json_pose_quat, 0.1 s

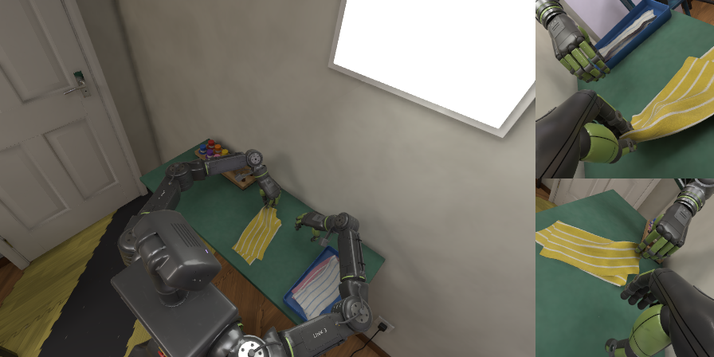R 555 -43 90, 0 14 -99, 0 99 14, 58, tips 14 10 125, 21 83 125, 4 83 126, -13 83 121, -28 85 110. L 559 162 93, 1 0 -100, 2 100 0, 0, tips 15 -38 126, 23 -52 126, 4 -54 127, -13 -47 122, -28 -49 109. Base. Camera -64 -327 1076, 54 43 -72, 66 -75 5
{"right": {"position": [0.555, -0.043, 0.090], "rotation": [0.000, -0.001, 0.997, 0.072], "gripper": 0.058, "thumb": [0.014, 0.010, 0.125], "index": [0.021, 0.083, 0.125], "middle": [0.004, 0.083, 0.126], "ring": [-0.013, 0.083, 0.121], "little": [-0.028, 0.085, 0.110]}, "left": {"position": [0.559, 0.162, 0.093], "rotation": [0.004, 0.010, 1.000, 0.002], "gripper": 0.000, "thumb": [0.015, -0.038, 0.126], "index": [0.023, -0.052, 0.126], "middle": [0.004, -0.054, 0.127], "ring": [-0.013, -0.047, 0.122], "little": [-0.028, -0.049, 0.109]}, "base": [0.000, 0.000, 0.000]}

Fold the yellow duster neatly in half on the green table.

{"right": {"thumb": [0.015, 0.010, 0.125], "index": [0.022, 0.083, 0.125], "middle": [0.004, 0.084, 0.126], "ring": [-0.012, 0.083, 0.122], "little": [-0.027, 0.085, 0.110]}, "left": {"position": [0.559, 0.161, 0.092], "rotation": [0.003, 0.009, 1.000, 0.002], "thumb": [0.017, -0.064, 0.116], "index": [0.019, -0.038, 0.120], "middle": [0.005, -0.046, 0.123], "ring": [-0.013, -0.048, 0.122]}}
